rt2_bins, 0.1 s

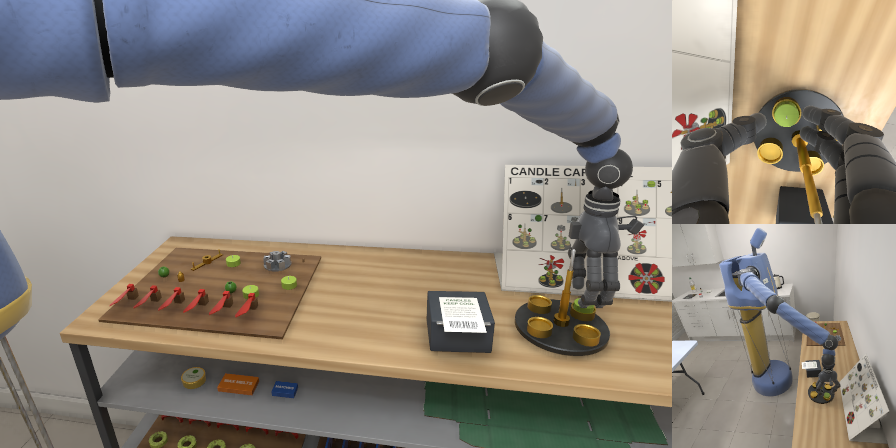R 896 -753 75, 1 -1 -100, -92 -40 -1, 46, tips 0 -35 176, 15 34 178, -15 33 178. Base. Camera -92 -703 638, 80 43 -41, 45 -89 -5

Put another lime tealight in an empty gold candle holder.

0 128 129 147 128 128 128 177 128 128 128 128 128 128 128 128 128 128 128 128
